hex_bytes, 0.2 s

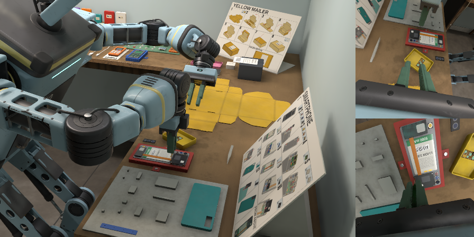R 8 604 932, 1 100 0, 26 0 97, 8. L 77 550 1137, -21 70 -68, -95 1 30, 20. Base. Camera 676, 2 48 88, 100 -4 0

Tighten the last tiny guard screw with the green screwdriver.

8008008008037FED6CFFF800800800800800800D0A800800800
